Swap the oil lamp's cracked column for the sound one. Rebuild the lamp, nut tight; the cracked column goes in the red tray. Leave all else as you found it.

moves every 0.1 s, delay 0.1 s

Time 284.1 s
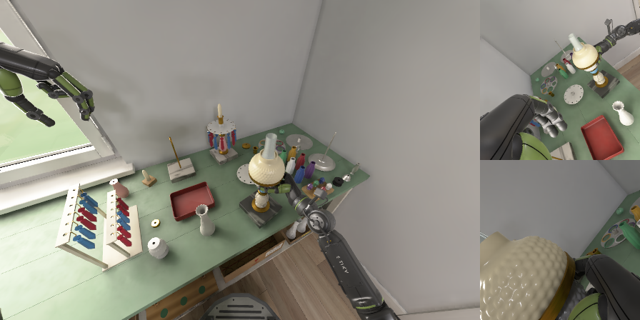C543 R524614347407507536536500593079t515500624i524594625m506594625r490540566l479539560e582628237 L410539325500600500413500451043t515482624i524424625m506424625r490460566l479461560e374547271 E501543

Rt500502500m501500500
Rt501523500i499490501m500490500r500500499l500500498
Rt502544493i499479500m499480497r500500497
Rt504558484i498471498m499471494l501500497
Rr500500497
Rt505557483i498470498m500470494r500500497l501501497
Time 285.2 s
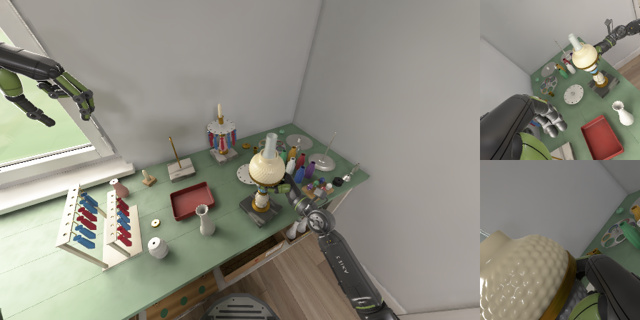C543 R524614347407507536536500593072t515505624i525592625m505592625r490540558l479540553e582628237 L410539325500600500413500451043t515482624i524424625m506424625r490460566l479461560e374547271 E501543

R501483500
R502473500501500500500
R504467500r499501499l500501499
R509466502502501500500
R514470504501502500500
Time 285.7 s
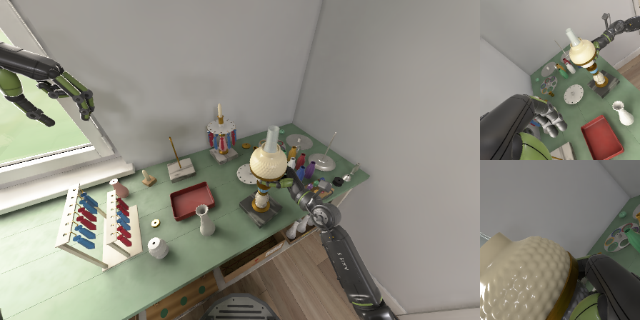C543 R526603348407508536536500593071t511505624i526591626m503593625r490542557l478541552e579628239 L410539325500600500413500451043t515482624i524424625m506424625r490460566l479461560e374547270 E501543

R523476507500504500500t510556483i495471497r500501499l500500499e500500509
R533485510500506499500
R539489513500507499500
R541492514500508499500
R541493514500508499500
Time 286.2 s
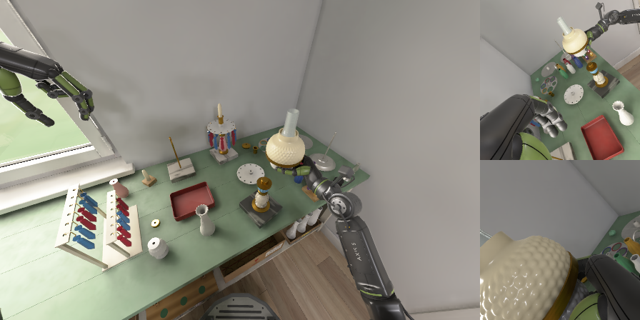C543 R542596354412509546546500589072t513506624i524592626m503592625r490543556l478541551e583626243 L410539325500600500413500451043t515482624i524424625m506424625r490460566l479461560e374547270 E501543

R541492514500508499500
R539492513500507499500t509556483m503469494
R536493511500506499500
R530493509500506499500e506496507
R523494507500505500500e502498506 Le500497499
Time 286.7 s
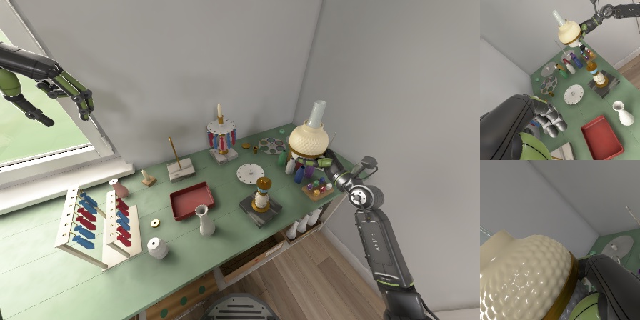C543 R562594361418511556557500582072t514506624i524592626m503592625r490543556l478541551e590623246 L410538325500600500413500451043t515482624i524424625m506424625r490460566l479461560e373547270 E501543

R514495504500503500500e501498505
R507496501
hold
hold
hold
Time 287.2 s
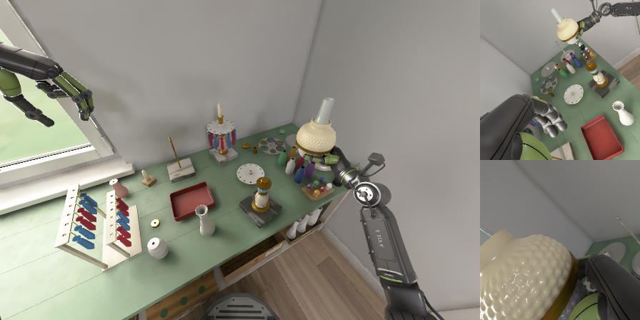C543 R566593363420511558559500581072t515506624i524592626m503592625r490543556l478541551e590622247 L410539325500600500413500451043t515482624i524424625m506424625r490460566l479461560e373546269 E501543

hold
hold
R499497498
hold
Rt507556483i496469497m504469493
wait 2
B502496496
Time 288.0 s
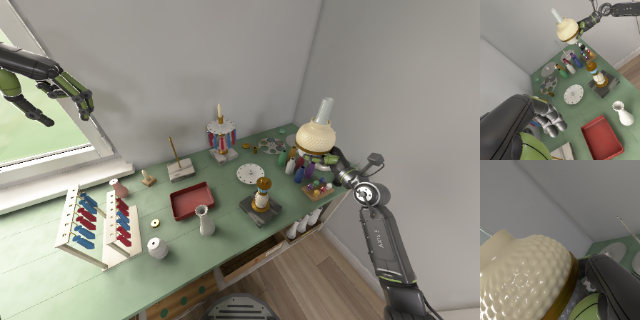C543 R566593363420511558559500581072t515505624i523592626m504593625r490543556l478541551e590623247 L410539325500600500413500451043t515482624i524424625m506424625r490460566l479461560e373546269 E501543

B508486485
B516472470
B522460458
B525455454
B523458457
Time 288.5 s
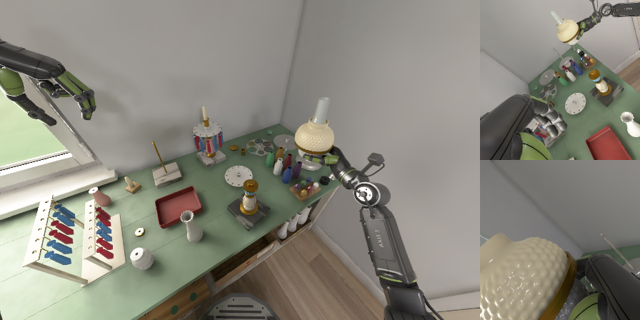C543 R567593363420511558559500581072t514505624i523592626m504593625r490543556l478541551e596622247 L412539326501600500413501451043t515482624i524424625m506424625r490460566l479461560e379546275 E501543

B518468466
B510482481
hold
hold
hold
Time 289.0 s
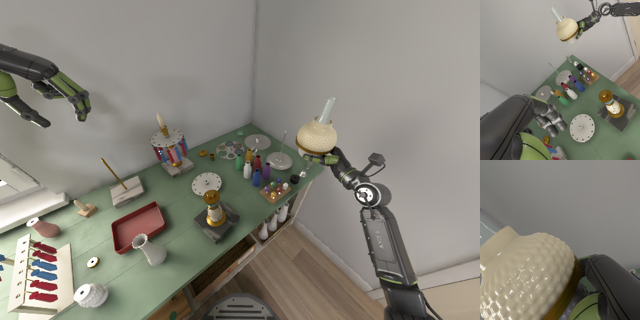C543 R564593362419511558559500581072t515505624i523592626m504593625r490543556l478541551e588623245 L409538324500600500413500451043t515482624i524424625m506424625r490460566l479461560e371546267 E501543

hold
hold
hold
Rt505556483
hold
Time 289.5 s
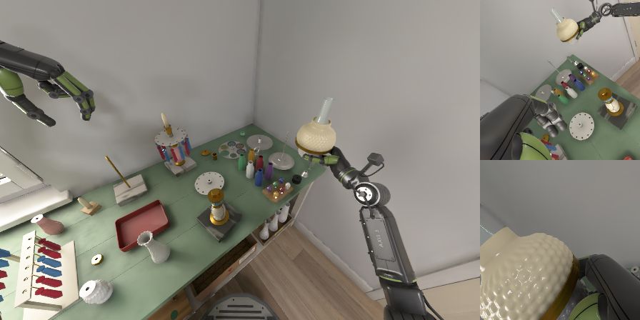C543 R566594363420511558559500581072t515505624i523592626m504593625r490543556l478541551e590623246 L410539325500600500413500451043t515482624i524424625m506424625r490460566l479461560e373546269 E501543

hold
hold
L512508501500514500500
L525518502500528500500
L533525503500538500500e513508524
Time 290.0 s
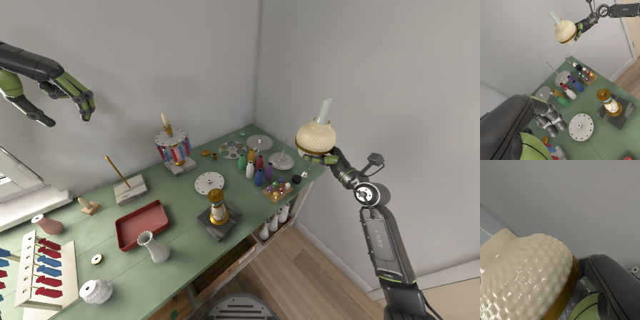C543 R566593363420511558559500581072t514505624i523592626m504593625r490543556l478541551e590623247 L414541326500600500407500464043t515482624i524424625m506424625r490460566l479461560e375548274 E501543

L537528503500544500500e516503526
L539528503500546500500e520500529
L539529502500547500500e523495530
L539529502500547500500e526490530
L539528503501546499500e530487531
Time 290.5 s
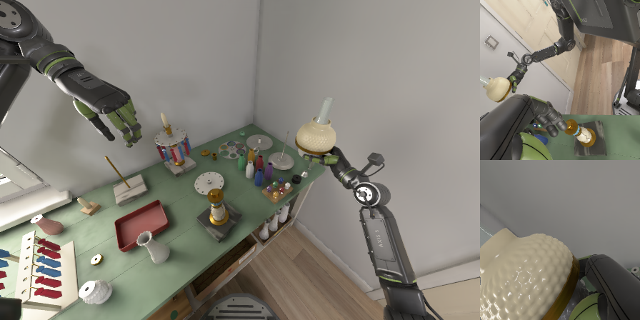C543 R566593363420511558559500581072t514505624i523592626m504593625r490543556l478541551e590623246 L433557328500600499410500544043t515482624i524424625m506424625r490460566l479461560e386546288 E501543

L539529503501546499500e533484529
L539530503500547500500e538476527
L538529503500546500500e544473527
L539529503500547499500e550474525
L538530502500547499500e554479523
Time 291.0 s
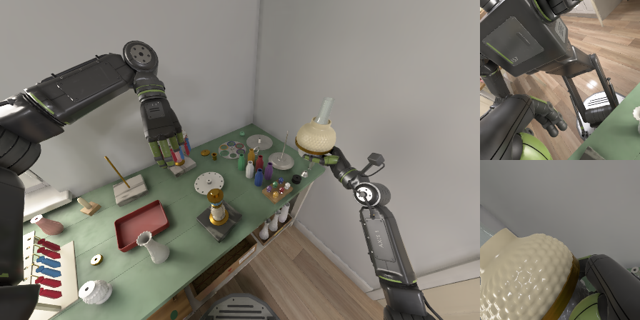C543 R566593362420511558559500581072t514505624i523592626m504593625r490543556l478541551e590623246 L454573330500600499475501597043t515482624i524424625m506424625r490460566l479461560e407535302 E501543

L537530502501546499500e555486520
L538531503501546499500e556494517
L536532503501545499500e552503514
L529537501500537499500e541515512
L520540500500526499500e528520509
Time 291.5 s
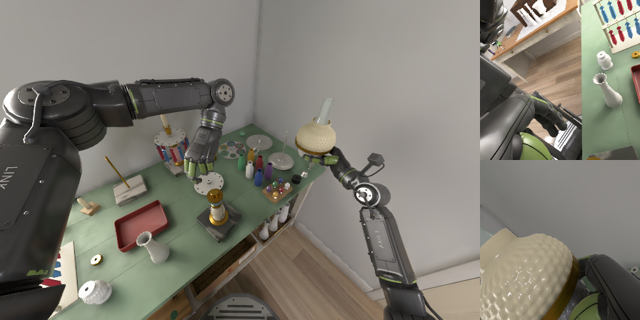C543 R565594362420511558559500581072t514505624i523592626m504593625r490543556l478541551e589623246 L474590332500600500556500583043t515482624i524424625m506424625r490460566l479461560e433533310 E501543

L509535500500514499500
L502526499
L499514498
L499504498501500500500
hold
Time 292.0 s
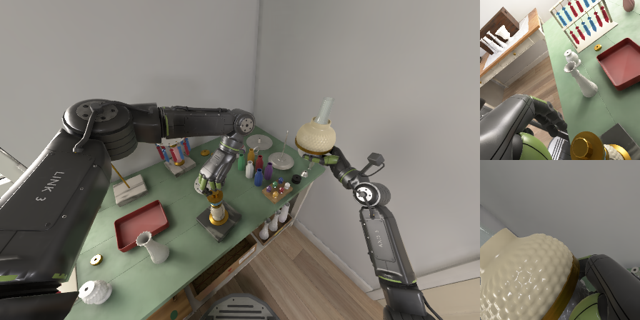C543 R565593362420511558559500581072t514505624i523592626m504593625r490543556l478541551e589623246 L478605333500600499570500572043t515482624i524424625m506424625r490460566l479461560e437540312 E501543

hold
hold
hold
L497498498
L497498498
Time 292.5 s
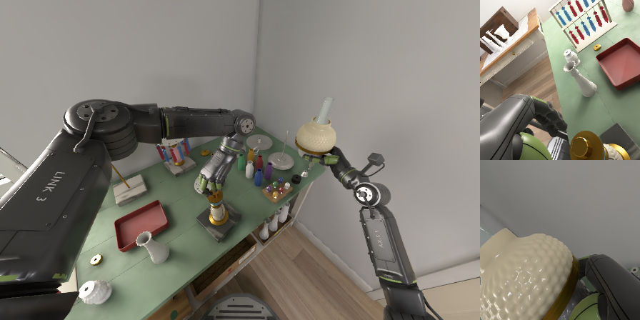C543 R565593362420511558559500581072t514505624i523592626m504593625r490543556l478541551e589623246 L478605333500600500570500572043t515482624i524424625m506424625r490460566l479461560e437539312 E501543

hold
hold
L495506500
L492514501
L492517501
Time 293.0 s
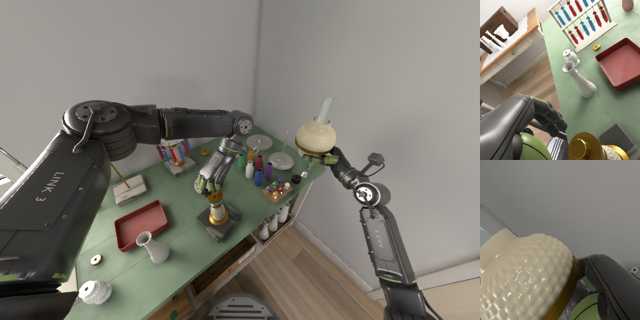C543 R565593362420511558559500581072t514505624i523592626m504593625r490543556l478541551e589623246 L477606333500600500570500572043t515482624i524424625m506424625r490460566l479461560e437540312 E501543

L495516500e501507501
L497515499
L499512498
L499507498
hold
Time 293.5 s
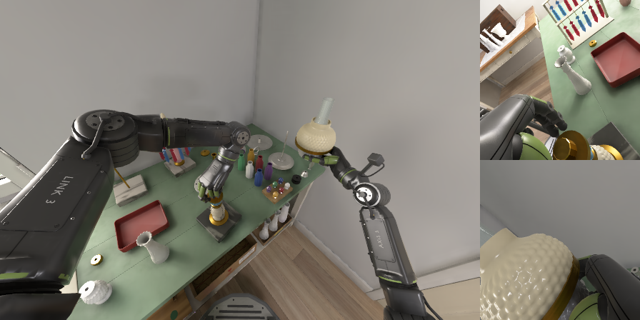C543 R565594362420511558559500581072t514505624i523592626m504593625r490543556l478541551e589623246 L475615334500600500570500572043t515482624i524424625m506424625r490460566l479461560e436545313 E501543

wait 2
Lt500494500i500505500m500504500
hold
Lm500504500
Lt500496500i500505500m500504500
Lt500497500m500504500
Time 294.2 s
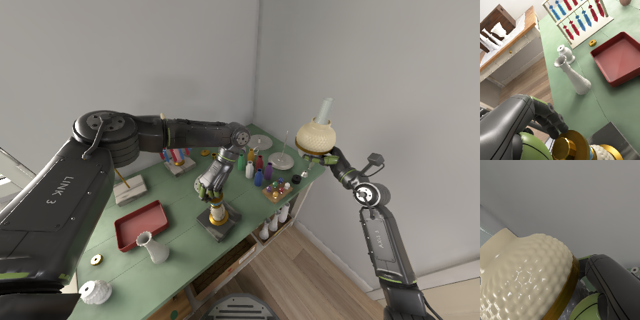C543 R565593362420511558559500581072t514505624i523592626m504593625r490543556l478541551e589623246 L475615334500600500570500572033t515477624i524429625m506428625r490460566l479461560e436545313 E501543

Lt500497500i500505500m501504500
Lt500499500i500505500m501504500
Lt500501500i500505500m500504500
Li500505500m500504500
Li500505500m500505500
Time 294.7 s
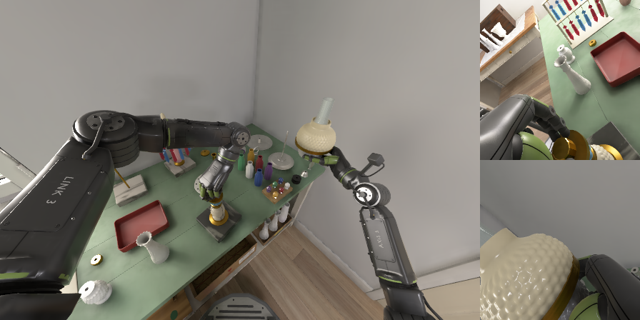C543 R565593362420511558559500581072t514505624i523592626m504593625r490543556l478541551e589623246 L475615334500600500570500572025t515476624i524436625m506435625r490460566l479461560e436545313 E501543

Li500501500m500505500
Lt500495499i500502499m500501499
Lt501487497i499505498m499504498r500500498l500500498
Lt501483496i499507498m499506497r500500497l501500497
L499499499500493500500i499507498
L499499498500481500500i499508498m500508497r500500497l501499497
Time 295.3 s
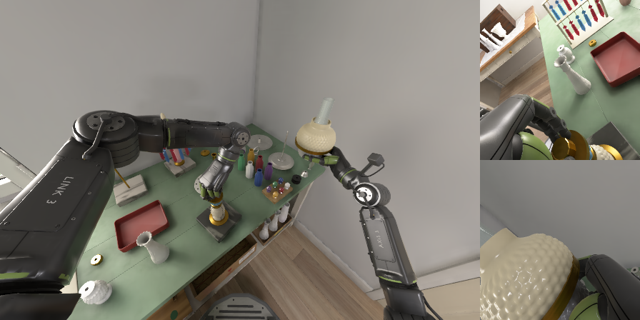C543 R565594362420511558559500581072t514505624i523592626m504593625r490543556l478541551e589623246 L475615334499600500567500574020t515473624i524439625m506436625r490460563l479461557e436545313 E501543

L499499498500475500500m500509497r500500497
L499499498500476499500l500500498e494503500
L499499498500482499500r500500497l500500498
L499499499500491500500
Lr500499497l500499498
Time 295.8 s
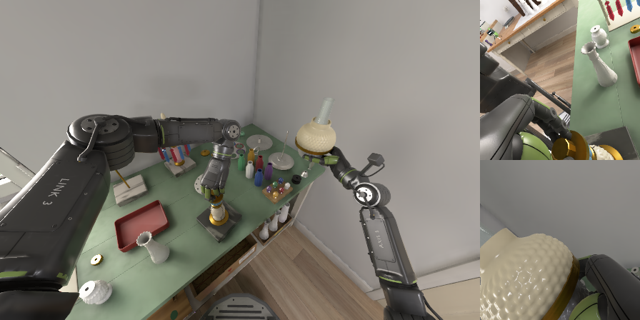C543 R565593362420511558559500581072t514505624i523592626m504593625r490543556l478541551e590623246 L475615333500600499538501593020t514473624i524440625m506436625r491460559l479460554e433547313 E501543

hold
Lt502484496i498508497m500509496l500499498
L499499499501489500500t503483495m500510496r499499499
L499499498501469500500r499499499l500499499
L499499498500454500500e474503495
L499498498500447499500
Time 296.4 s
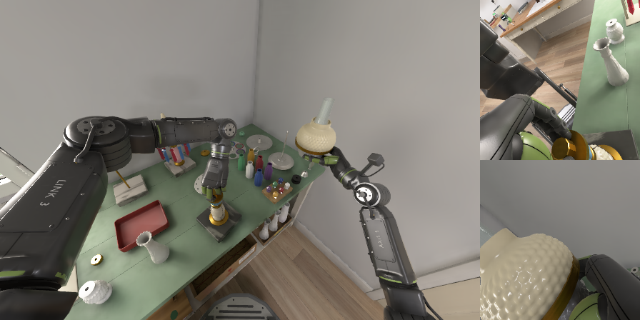C543 R565594363420511558559500581072t514505624i523592626m504593625r490543556l478541551e589623246 L475615333500600500509500600020t515473624i524440625m507436625r490459557l478458551e426548312 E501543

Ri496470497m503469494 L500498498500444500500i498509497r500498499e458500487
L500498499500443500500e457497484
L500498499500443500500
L500498499501443500500e458490477
L500498499501444500500
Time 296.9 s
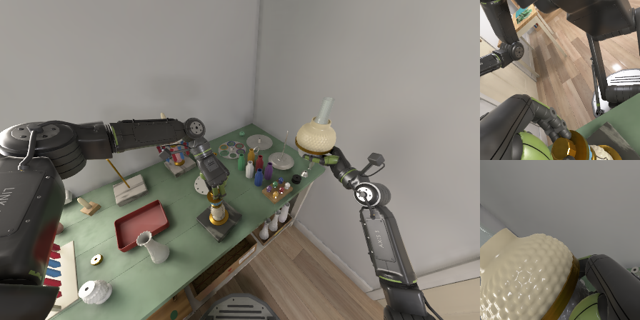C543 R566593362420511558559500581072t514505624i522592625m506593625r490543556l478541551e590623246 L476615333499600500420500559020t516473624i524439625m507436625r490457556l478458551e404545302 E501543

L500498500501444499500e472476477
L500498500500452499500
L500498500500468499500
L500498500501480500500
L500498499501484500500t501486496i498508497m499508496e509475498
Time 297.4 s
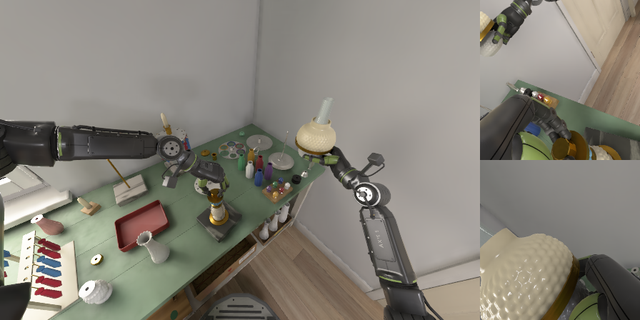C543 R566593363420511558559500581072t514505624i522592625m506593625r490543556l478541551e590623247 L477615333500600499401500483020t516473624i524439625m507437625r490457556l478458551e396533295 E501543

L500499499500484500500t500484496m499509496
L500499499500484500500t500485497m499508497
L499499500500485501500t500488497i499506498m500506498e521469500
L498499499500485501500t500486496e518478500
L498499499500486500500t500487497e509489500
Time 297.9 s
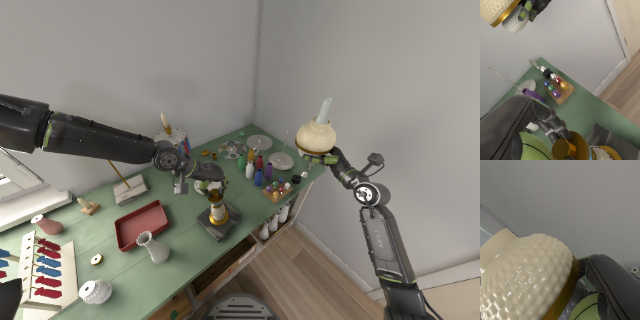C543 R565593363420511558559500581072t514505624i522592625m506593625r490543556l478541551e590623247 L477615334500600500410500456020t516474624i523439625m506437625r490457556l478458551e405518294 E501543

L499499499500488500500e500500500
L499499499500488500500e494507500
L499499499500487500500t501488497
L499499499500487500500t501486496m499507497
L499499499500488500500
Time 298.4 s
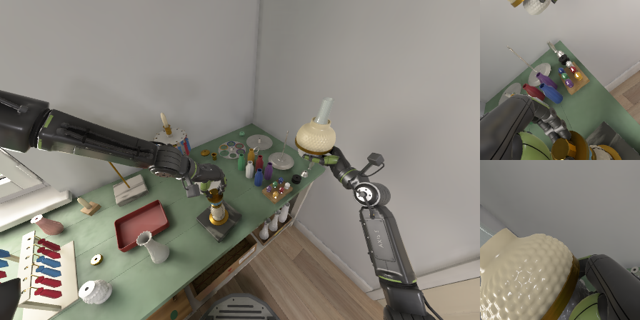C543 R565593363420511558559500581072t514505624i522592625m506593625r490543556l478541551e590623246 L477615334500600500423500436020t515474624i524440625m506437625r490457556l478458551e401523294 E501543

L499499499501488500500
L499499500501488500500i499507498m500508497
L499498500500487500500
L499499500500474500500t501484496
L499499500500458500500t501483495i498508497m500509496
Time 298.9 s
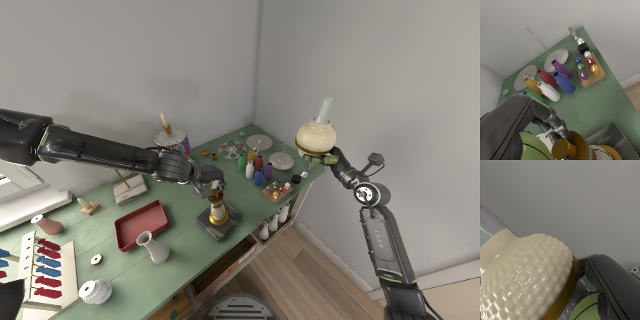C543 R565593363420511558559500581072t514505624i522592625m506593625r490543556l478541551e590623247 L477615334500600500438500422020t515474624i524440625m506437625r490457556l478458551e399528295 E501543

Rt508556483 L499499501500448500500t501485496i499506498m500507497e529509522
L498499501500444500500t501483496i499507498m500508497
L498499501500443501500t502482495i499507498m500509497e547503525
L498499500500443501500
L497499500500443501500e545507517
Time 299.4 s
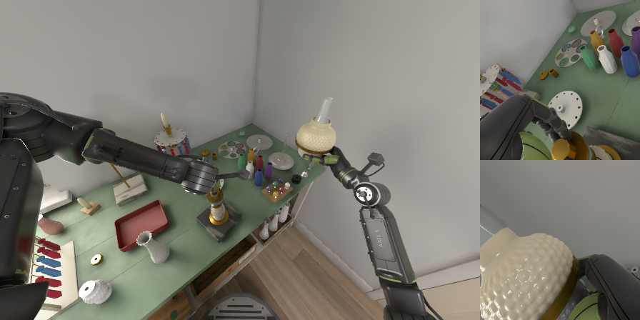C543 R565593363420511558559500581072t515505624i522592625m506593625r490543556l478541551e589623247 L477615335500600500534500406020t514474624i524441625m507437625r490457556l478458551e418535307 E501543

L497499500499444501500e543506513
L497499499499447501500
L498499499500454500500e526510507
L498499498500469500500
L499499498499487500500
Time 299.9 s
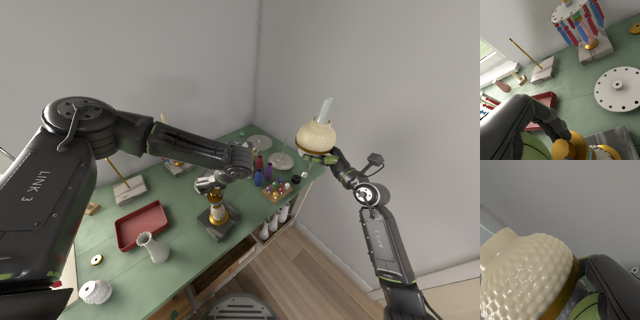C543 R565594363420511558559500581072t515505624i522592625m506593625r490543556l478541551e589623246 L476615335499600501595501470019t513473624i524441625m507437625r490457556l478458551e433538311 E501543

Lt505482495m499510496
Rt505556483i498470497
L499499499
hold
Lt502488497i499505498m500506497
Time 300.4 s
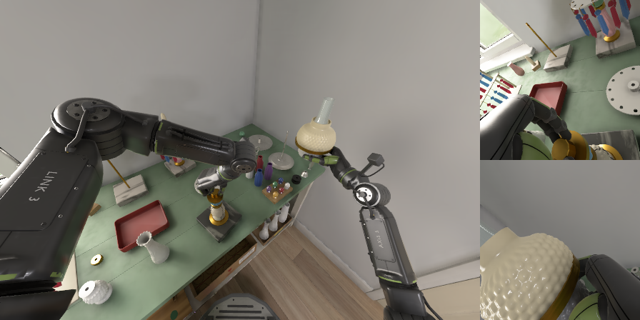C543 R565593362420511558559500581072t514505624i523592625m506593625r490543556l478541551e589623246 L476615334499600499597500475019t515473624i524440625m506437625r490457556l478458551e434539312 E501543

L499499499501501500500t500497500i500501500m500502500
L499499499501502500500t500502500i500498500m500499500
L499499499500502499500t500503500i500496500m500496500
L499499499500507499500t500506500i500491500m500492500r500501501l500500501
L499499499500523500500t500507500i500489500m500491500r500502503l501502503
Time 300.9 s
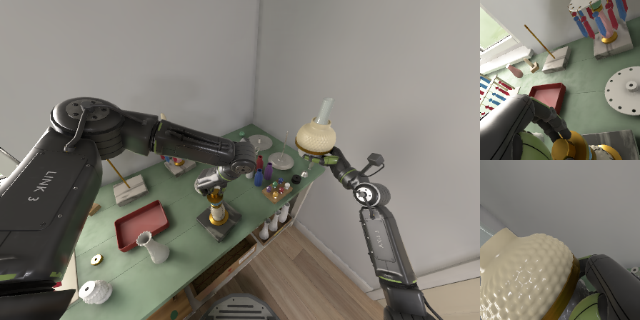C543 R565594363420511558559500581072t514505624i523592625m506593625r490543556l478541551e589623246 L476615335500600500596500472025t515476624i524437625m506434626r490457556l478458551e433538311 E501543

L498499498500539500500t500502500i500492500m500495500r500501503l500501503e481488494
L498499497500549500500r500501506l501502505
L498498498501554499500l500501503e465486487
L499498498501556499500r500500503
L499499498500557500500r500500502l500500502
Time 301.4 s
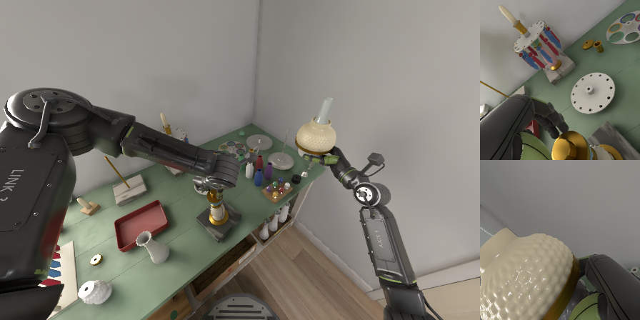C543 R565593362420511558559500581072t514505624i523592625m506593625r490543556l478541551e589623246 L476615335500600500556500417037t515479624i524428625m506427626r490459562l479460556e422533308 E501543

L499499498500556500500r500500502e455497478
L499498499500555499500
L499498498500553499500r500500502l501500501e467493477
L498499499500548499500r500501501
L499499499500535499500r500501501l500500501e495485490
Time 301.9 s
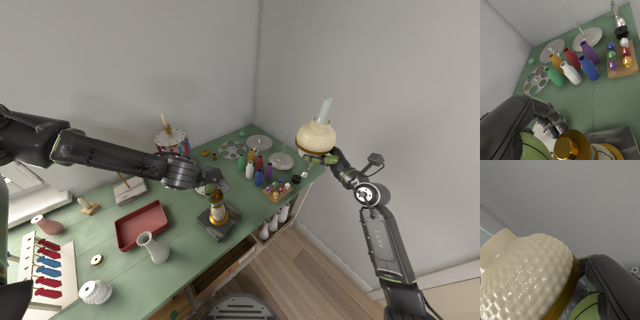C543 R566594363420511558559500581072t514505624i523592625m506593625r490543556l478541551e590623246 L476615334499600500450499414036t515479624i524428625m506427626r490459565l479461559e399528295 E501543

L500498500501521499500
Rt508556483m500469494 L500499500500514499500
L499499499500513499500e513482500
L498499498500513500500e517480501
L499499499500513500500e515485502
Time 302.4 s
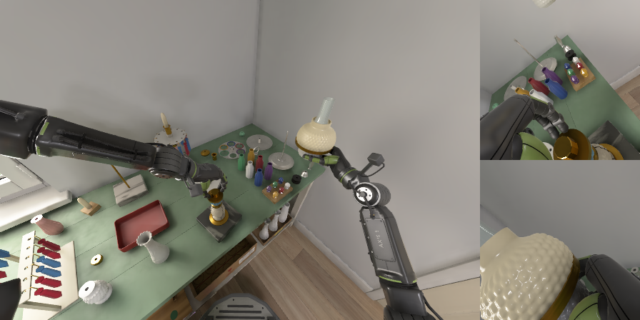C543 R566593363420511558559500581072t515505624i523592625m505593625r490543556l478541551e590623246 L476615334500600500423500436036t515479624i524428625m506427626r490460566l478461559e401522293 E501543

L499499500500513500500
L500499500501513500500
L500500498500516500500
L498499498500523500500
L497499498500529499500
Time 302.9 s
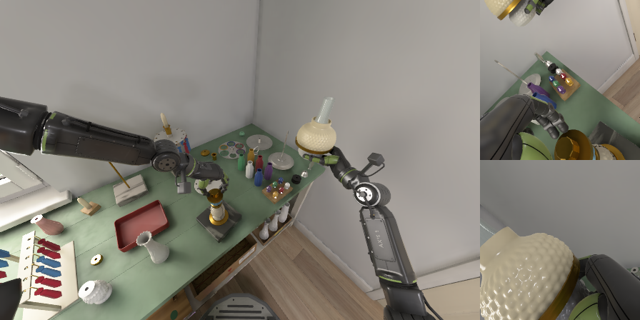C543 R565593363420511558559500581072t516505624i522592625m505593625r490543556l478541551e589623246 L476615334499600500408499462036t515479624i524428625m506427626r490460566l478461559e396531294 E501543

L498498498501531499500
L500498498501537499500
Rt505556483 L500499498501544500500e518525518
L500500498500551500500
L500499499500555500500e539513526
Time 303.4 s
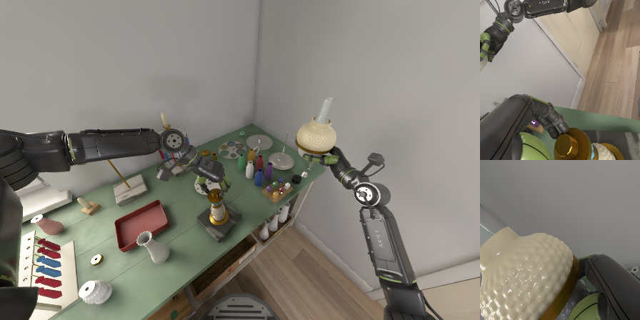C543 R566593363420511558559500581072t515505624i522592625m505593625r490543556l478541551e590623246 L476615334500600500402500520036t515479624i524428625m506427626r490460566l478461559e397546298 E501543

L500499498500556500500
L500499498501557500500e548505523
L499500497501557500500
L498499498501556500500e547501516
L498500498501556501500
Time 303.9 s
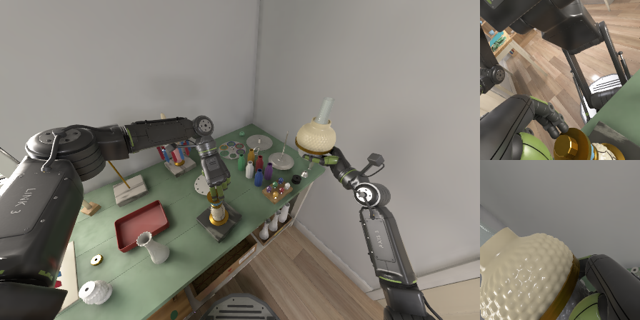C543 R565594362420511558559500581072t515505624i522592625m505593625r490543556l478541551e589623246 L476615333501600500476501597036t515479624i524428625m506427626r490460566l478461559e423551311 E501543

L498499499501557501500e539494508
L498498499501554501500
L498498499501547501500e521490502
L498500498501534500500
L498499499501516500500
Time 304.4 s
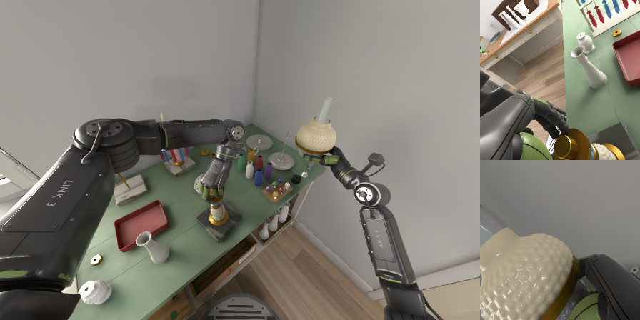C543 R565593362420511558559500581072t515505624i522592625m505593625r490543556l478541551e589623246 L476615333500600499559501581036t515479624i524428625m506427626r490460566l478461559e435548313 E501543

L498499499
hold
hold
Lt500495500i499505500m500506500
hold
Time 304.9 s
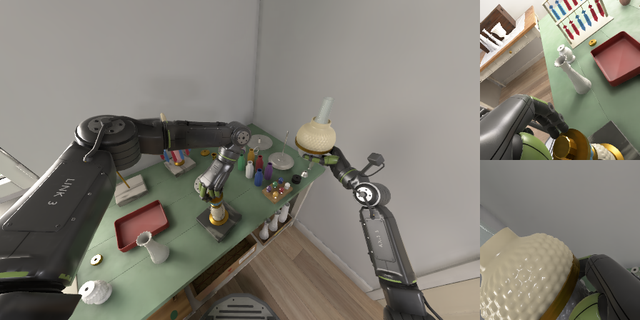C543 R565593362420511558559500581072t515505624i522592625m505593625r490543556l478541551e589623246 L476615334500600500570500572034t515478624i524429625m506428626r490460566l478461559e436547313 E501543

Rt504556483 Lt500495500m500506500
Lt500496500i500504500m500506500
Lt500496500i500504500m500506500
Lt500501500i500504500m500501499
Lt500499500i501500500m500503499
Lt501493498i500502499m500505498r500500499
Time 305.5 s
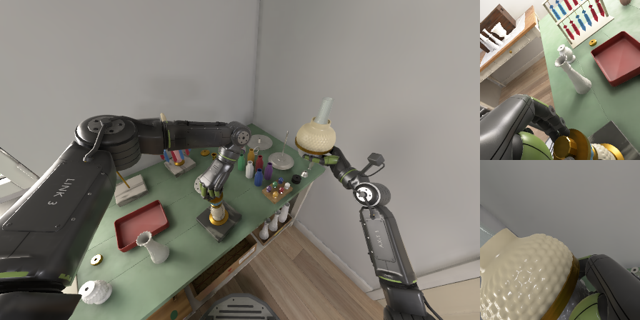C543 R565593362420511558559500581072t514505624i522592625m505593625r490543556l478541551e589623246 L476615334500600500570500572024t515474625i524435626m506435626r490460566l478461559e436547313 E501543

Lt501487497i499504499m500507498r500500497l501500498
Lt501484496i499506498m499509497
L499499499500489500500r500500497l501499497
L499499499500470500500i499506498r500500497
L499499498500454500500l500500498e486508499
L499498498500446500500r500500497l500500498
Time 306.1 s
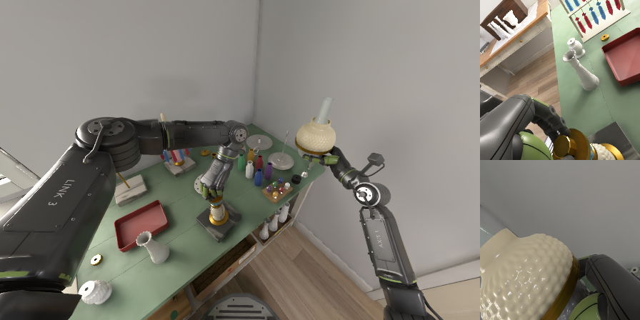C543 R565593362420511558559500581072t514505624i522592625m505593625r490543556l478541551e589623246 L476615334500600500546500589021t514471624i524435625m506435626r490460562l479460556e432549313 E501543

L499498498500445500500e468504493
L499498498500445500500r500499497l500499498
Re500500503 L499498499500444500500e458500487
L499498499500443500500r500499498l500499498
L499498499500444500500e454495478
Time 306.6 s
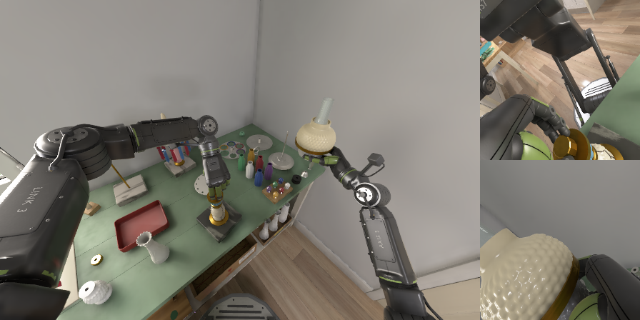C543 R566593362420511558559500581072t514505624i522592625m505593625r490543556l478541551e590623246 L476615334500600500448500586021t514471624i524435625m506436626r490459558l478459553e412550307 E501543

L499498499500444500500
L499498499500446500500t502486496r499499499l500500499e464486476
L499498499500449500500
L500498499501454500500e481476482
L500498499501464500500t502487496i499507498r500499499
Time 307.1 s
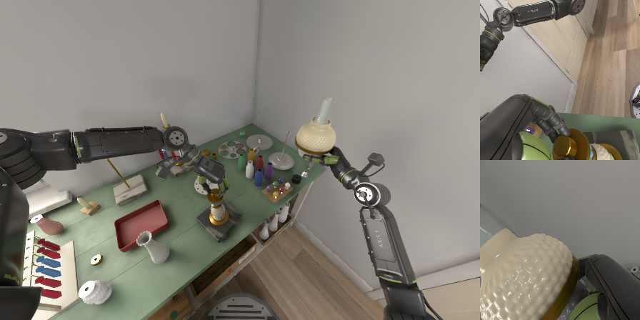C543 R566593362420511558559500581072t514505624i523592625m505593625r490543556l478541551e590623246 L476615334499600499401499513021t514471624i524435625m506436626r490458557l478459552e396545297 E501543

L500498499500473499500e500474494
L500498499500477499500
L500498499500478500500
L500499499500478501500
L499499499500480500500e523466501
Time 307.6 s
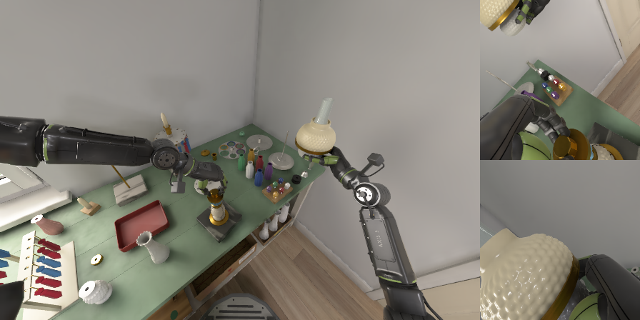C543 R566594363420511558559500581072t514505624i523592625m505593625r490543556l478541551e590623246 L476615334500600500410500457021t515472624i524436625m506436626r490457556l478459551e399525294 E501543

L499498498500483500500e509487500
L500499498500483500500
L499499499500483500500e486522501
L499498499500483500500e487525501
L499498499500483500500e491524502
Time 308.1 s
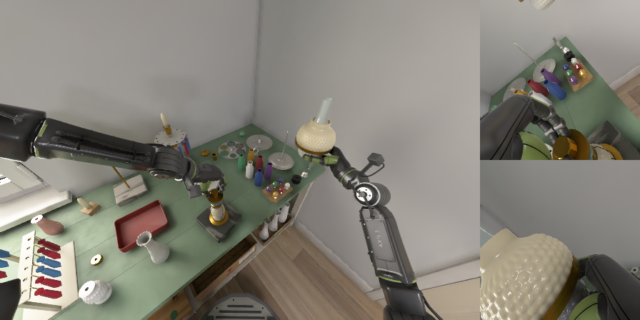C543 R566594363420511558559500581072t514505624i523592625m505593625r490543556l478541551e590623246 L476615334500600500427500431021t514472624i524436625m505436626r490457556l478459551e397529293 E501543

Rt507556483i498470497 L499498499500479500500e492526503
L499498499500466500500e502528510
L499498499500454500500
L499498499500448500500e534509525
L499498499500445500500
